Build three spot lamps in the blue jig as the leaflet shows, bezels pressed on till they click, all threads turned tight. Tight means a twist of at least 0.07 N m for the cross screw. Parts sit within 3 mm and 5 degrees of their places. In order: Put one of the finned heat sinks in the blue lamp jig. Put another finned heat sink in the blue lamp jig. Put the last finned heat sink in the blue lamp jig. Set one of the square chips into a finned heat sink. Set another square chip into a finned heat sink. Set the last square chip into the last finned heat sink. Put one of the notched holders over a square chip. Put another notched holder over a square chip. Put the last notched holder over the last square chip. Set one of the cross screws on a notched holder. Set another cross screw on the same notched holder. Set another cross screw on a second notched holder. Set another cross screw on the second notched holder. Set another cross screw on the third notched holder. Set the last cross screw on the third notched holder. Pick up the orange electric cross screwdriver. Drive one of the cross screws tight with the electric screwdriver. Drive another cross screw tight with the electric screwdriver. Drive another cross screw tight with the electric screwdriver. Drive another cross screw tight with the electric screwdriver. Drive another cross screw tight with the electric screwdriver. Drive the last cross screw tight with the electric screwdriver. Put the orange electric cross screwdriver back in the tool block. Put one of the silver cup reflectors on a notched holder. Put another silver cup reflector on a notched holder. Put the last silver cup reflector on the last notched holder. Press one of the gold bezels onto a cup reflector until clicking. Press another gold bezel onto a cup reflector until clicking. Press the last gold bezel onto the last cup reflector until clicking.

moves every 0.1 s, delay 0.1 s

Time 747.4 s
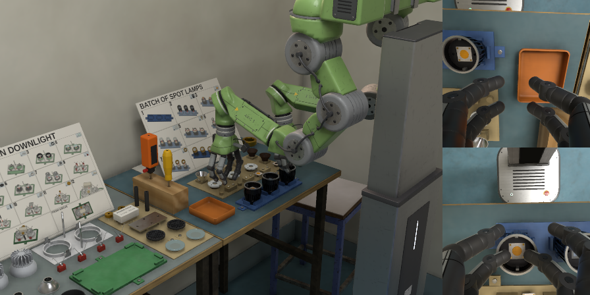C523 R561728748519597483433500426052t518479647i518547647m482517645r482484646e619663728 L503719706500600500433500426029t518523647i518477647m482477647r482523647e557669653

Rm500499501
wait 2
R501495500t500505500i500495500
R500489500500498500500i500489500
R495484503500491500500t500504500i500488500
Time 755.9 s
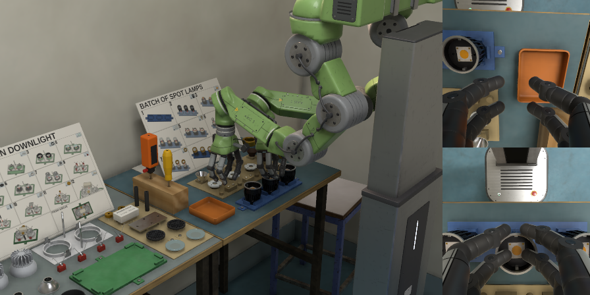C523 R544728731520597483434500425012t518486647i518514647m482514647r482485647e608665728 L503719706500600500433500426029t518523647i518477647m482477647r482523647e557670653

hold
hold
R501495500t500495500i500505500m500505500r500495500
R500490501t500492500i500508500m500508500r500492500
R498486508501500501500r500493500
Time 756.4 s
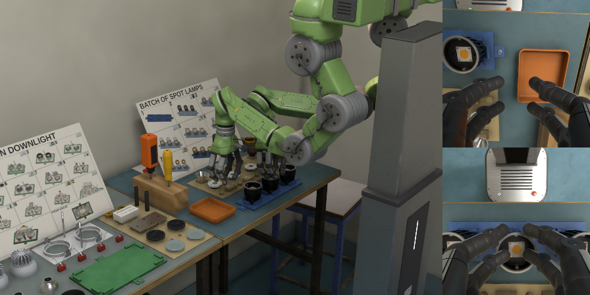C523 R544726731520597483434500425019t518483647i518517647m482517647r482483647e608665728 L503719706500600500433500426029t518523647i518477647m482477647r482523647e557670653

R495485516502500502500
R490493529503500504500
R486503541504501505500
R483511548505501506500
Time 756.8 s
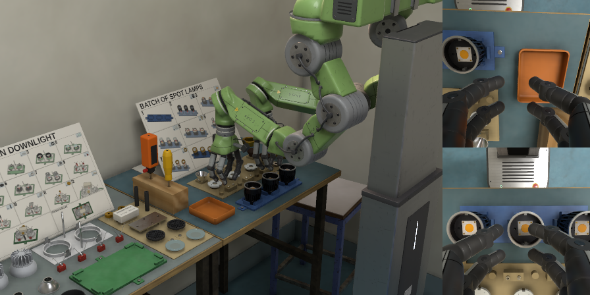C523 R541723741515598486434500425030t518477647i518523647m482523647r482477647e607663730 L503719706500600500433500426029t518523647i518477647m482477647r482523647e557670653

R482514551506501507500
R482515552506501507500
R482515551506501507500e485502515
R484513546506501506500
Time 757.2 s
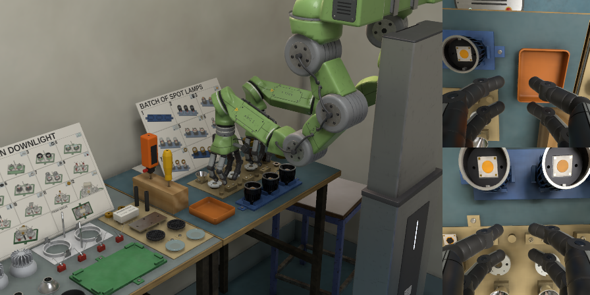C523 R533729763507600493433500426030t518477647i518523647m482523647r482477647e600665735 L503719706500600500433500426029t518523647i518477647m482477647r482523647e557670653

R487510538505501505500
R491507525504501504500
R496504513503501503500
R499501505
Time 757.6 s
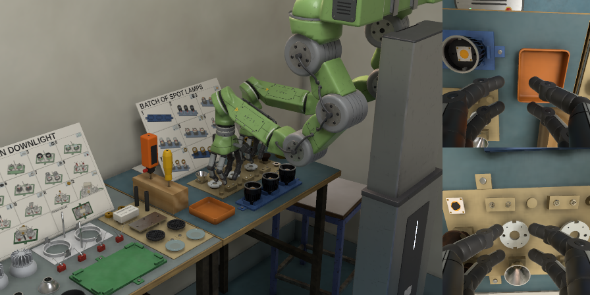C523 R528733778501600499432500427030t518477647i518523647m482523647r482477647e595665741 L503719707500600500433500426029t518523647i518477647m482477647r482523647e557670653

hold
hold
hold
R500504500
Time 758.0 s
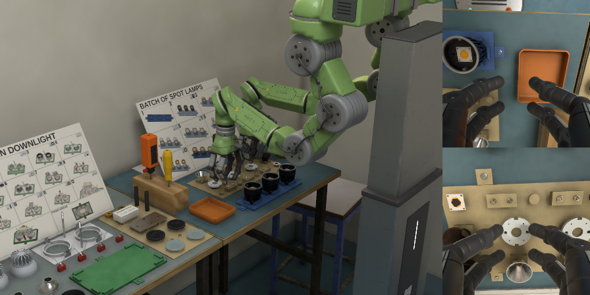C523 R528733779500600500432500427030t518477647i518523647m482523647r482477647e595666742 L503719706500600500433500426029t518523647i518477647m482477647r482523647e557670653

R501508500
R501511499
R501512499
R501510500
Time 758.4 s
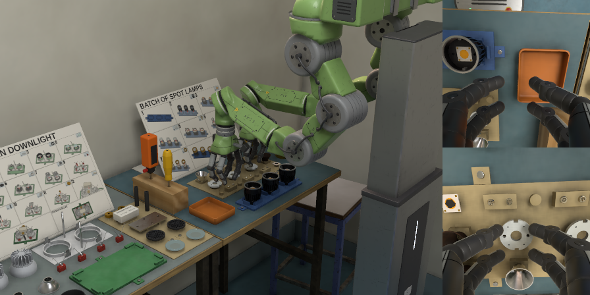C523 R528737779500600500432500427030t518477647i518523647m482523647r482477647e595667742 L503719706500600500433500426029t518523647i518477647m482477647r482523647e557670653

R501506500
hold
hold
hold
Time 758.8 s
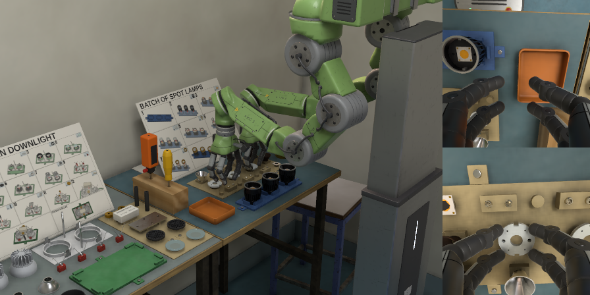C523 R528740779500600500432500427030t518477647i518523647m482523647r482477647e595668742 L503719706500600500433500426029t518523647i518477647m482477647r482523647e557670653

hold
Rt500506500i500494500m500494500r500506500
Rt500511500i500489500m500489500r500511500
Rt500504499i500494499m500495499r500505499
Rt500504497i500490496m500490496r500510496
R501498499t500505497i500489495r500511495
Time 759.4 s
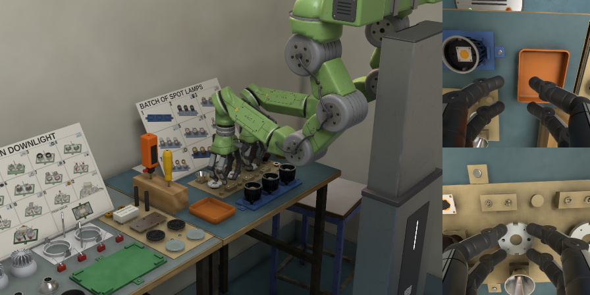C523 R528739779500600500432500427022t519482648i518520648m482520648r482479648e595667742 L503719706500600500433500426029t518523647i518477647m482477647r482523647e557670653

R501493499m500490496
R508485493
R521478482500499500500
R532474472
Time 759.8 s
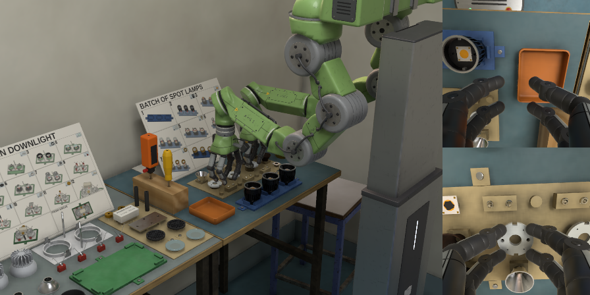C523 R529736778500600500432500427023t519481646i518520647m482520647r482478647e597667741 L503719707500600500433500426029t518523647i518477647m482477647r482523647e557670653

R539473465
R542473462
R542474462499499499500
R537482466499499499500
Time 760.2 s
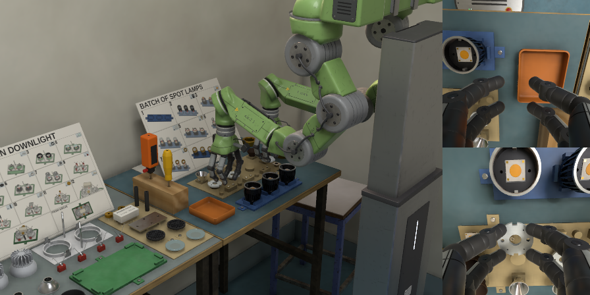C523 R544725763499600501432500426023t519481646i518520647m482520647r482478647e614667730 L503719706500600500433500426029t518523647i518477647m482477647r482523647e557670653

R530493473e533494487
R521502482e522496492
R510507491e510500497
R503507497e502502499
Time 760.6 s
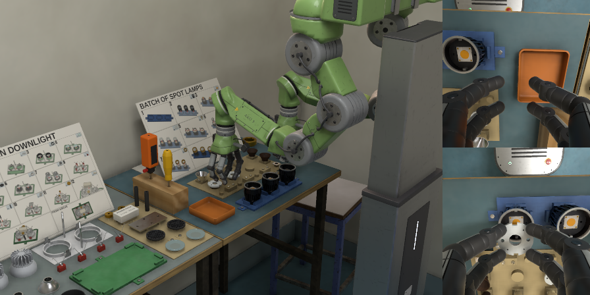C523 R557720752499600500433500426023t519481646i518520647m482520647r482478647e629665724 L503719706500600500433500426029t518523647i518477647m482477647r482523647e557670653

Re499501500
hold
hold
R501502499
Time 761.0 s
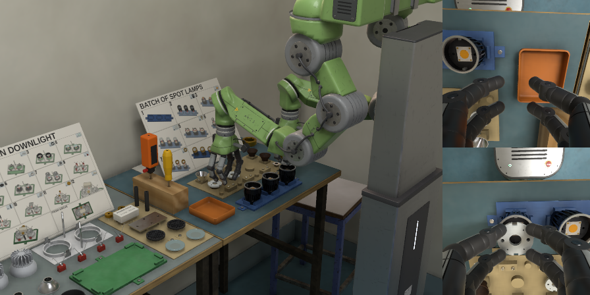C523 R557722751500600500433500426023t519481646i518520647m482520647r482478647e629666724 L503719706500600500433500426029t518523647i518477647m482477647r482523647e557670653

R501505498
R501508498
R500509498
R500507499
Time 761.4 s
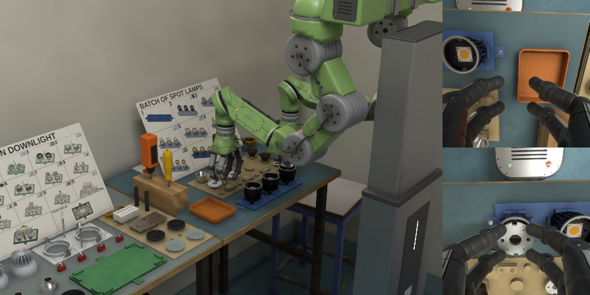C523 R558725750500600500433500426023t519481646i518520647m482520647r482478647e629666723 L503719706500600500433500426029t518523647i518477647m482477647r482523647e557670653

R501504500
R501502500
hold
hold
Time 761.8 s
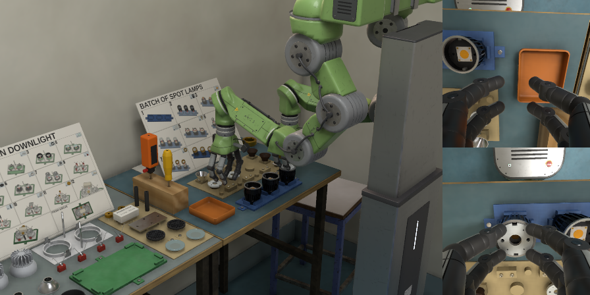C523 R557727750500600500433500426023t519481646i518520647m482520647r482478647e629667723 L503719706500600500433500426029t518523647i518477647m482477647r482523647e557670653

Rt500505498i500491497m500491497r500511496 L499502506
Rt500501499i500496498m500496498r500506498 L497505514
Rt500497500i500501499m500501499r500501499 L493511528
R500499500t499496501i500503500m500503500r500499500 L490516542
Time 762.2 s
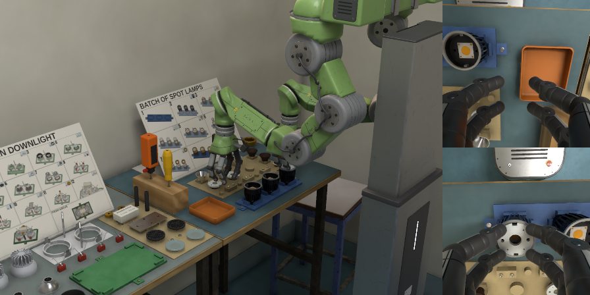C523 R557727750500600500433500426023t519481646i518520647m482520647r482478647e630667723 L502720709500600500433500426029t518523647i518477647m482477647r482523647e555670655

R500496500i500504500m500504500 L488518550
R501493503r500499500 L487519553
R504490512t500499500 L488518550501501501500
R508487522 L491515542
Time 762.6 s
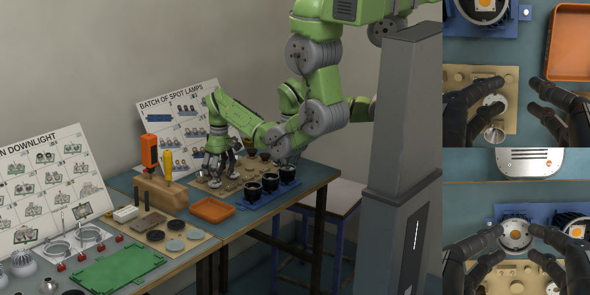C523 R557725751500600500433500426029t518477647i518523646m482523646r482478647e629667723 L497728730501600499433500426029t518523647i518477647m482477647r482523647e544671670

R511488533 L495509528
R513491540m500499500 L498504515
R513492539i500499500 L499501505
R511494533
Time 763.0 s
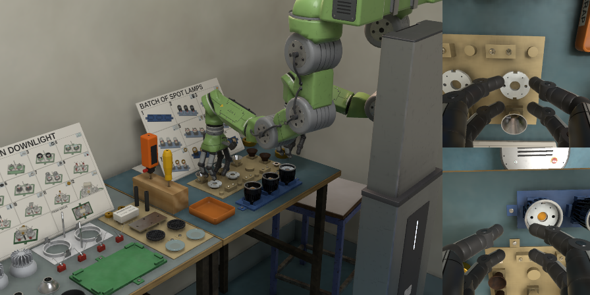C523 R562721765499600499433499426031t518477647i518524646m482524646r482477647e627665724 L495733744500600499432499426029t518523647i518477647m482477647r482523647e539669681

R507496521
R503497511
R501498504
hold
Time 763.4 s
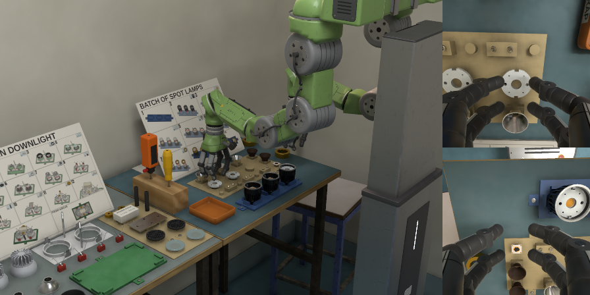C523 R565719775500600499433499426030t518477647i518523646m482523646r482477647e624664726 L495733744500600500432500426029t518523647i518477647m482477647r482523647e539669680

R501500499
hold
Ri500501501m500501501
Rt500493502i500508502m500508502r500493502
Rt500476504i500524504m500524504r500476504
Rt500461502i500540502m500540502r500460502
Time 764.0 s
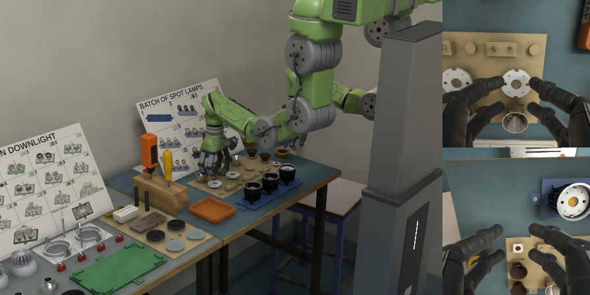C523 R565719775500600500433500426033t518476647i518524647m482524647r482476647e624664726 L495733744500600500432500426029t518523647i518477647m482477647r482523647e539669680

Rt500461499i500543498m500543498r500457498
Rt500470496i500531496m500531496r500469496
Rt500484496r500484496
hold
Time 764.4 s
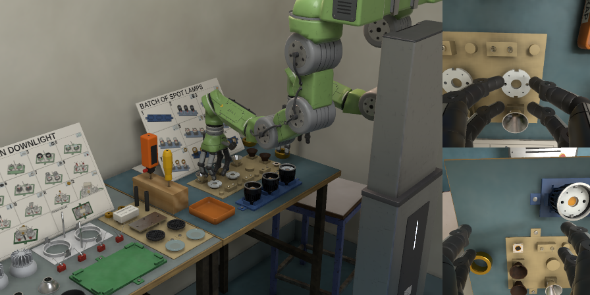C523 R565719775500600500433500426121t518432649i518569648m482569648r482432649e624664726 L495733744500600500432500426029t518523647i518477647m482477647r482523647e539669680

hold
Rt501500500 L501504500
Rt500501500 L501508499
Rt500501500 L500511499
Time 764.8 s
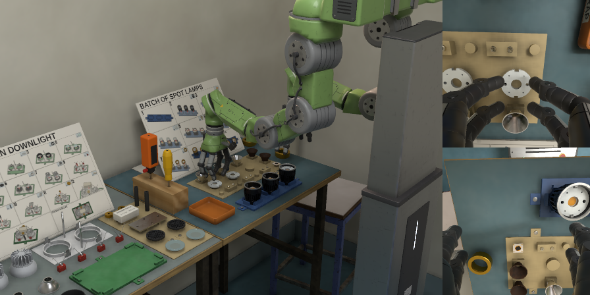C523 R565719775500600500433500426126t518425646i518574647m482574647r482426647e624664726 L495734744500600500432500426029t518523647i518477647m482477647r482523647e539669681

L500513499
L501511499
L501506499
hold
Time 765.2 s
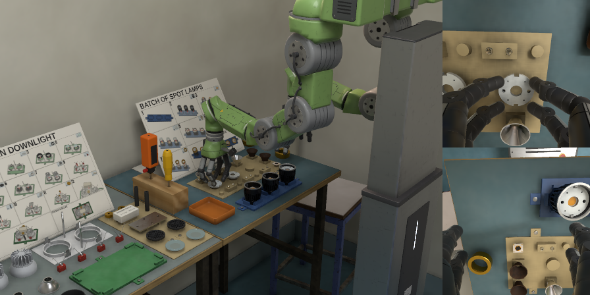C523 R565719775500600500433500426126t518426646i518574647m482574647r482426647e624664726 L495739744500600500432500426029t518523647i518477647m482477647r482523647e539670681

L500500499
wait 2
L501499500t500497500i500503500m500503500r500497500
Lt500491500i500509500m500508500r500491500
Lt500498499i500503499m500503499r500497499
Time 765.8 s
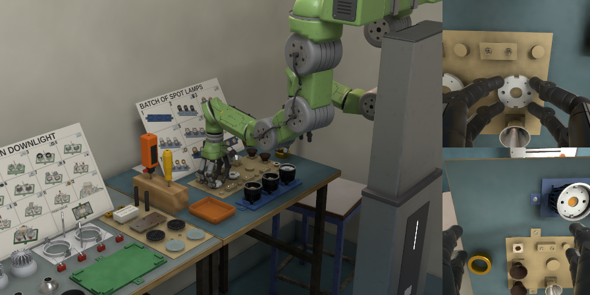C523 R565719775500600500433500426126t518426646i518574647m482574647r482426647e624664726 L495740744500600500432500426028t518522647i518478647m482478647r482522647e539671681

Lt500495498i500508497m500508497r500492497
L501500499t500494497i500511496m500511496r500489496
L501494499t500494498r500488496
L503487497m500510497
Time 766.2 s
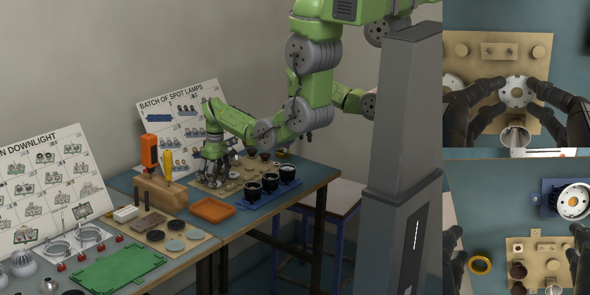C523 R565719775500600500433500426126t518426646i518574647m482574647r482426647e624664726 L495740744500600500432500426023t518519646i518480647m482480646r482521647e539671681

L512479489
R501499499 L523473479
L534474470
L542479464
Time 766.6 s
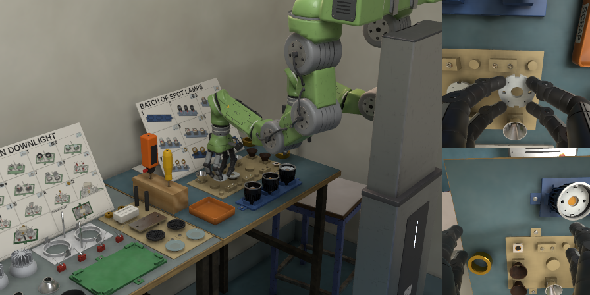C523 R565719775500600500433500426126t518426646i518574647m482574647r482426647e624664726 L501730738499600501432500426023t519519646i518480647m482480646r482521647e543670675

L544481461
L543483463
L537488468
L529494475
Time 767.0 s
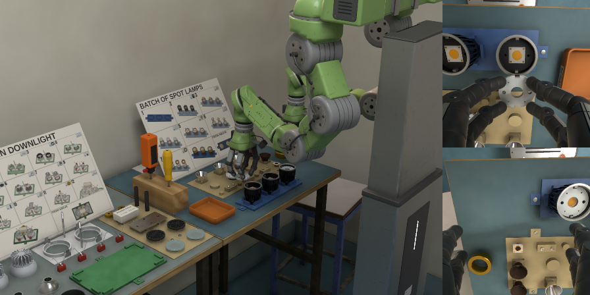C523 R565719775500600500433500426126t518426646i518574647m482574647r482426647e624664726 L519722721499600501432500426023t519519646i518480647m482480646r482521647e556670656

L518500485
L508504493
L502504497
L501502499
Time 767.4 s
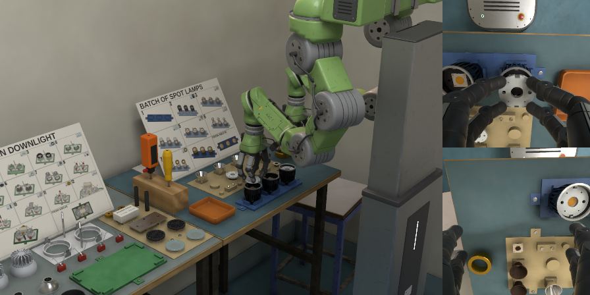C523 R565719775500600500433500426126t518426646i518574647m482574647r482426647e624664726 L525722716499600500432500426023t519519646i518480647m482480646r482521647e561669648

L501500500
hold
hold
hold
L501502500
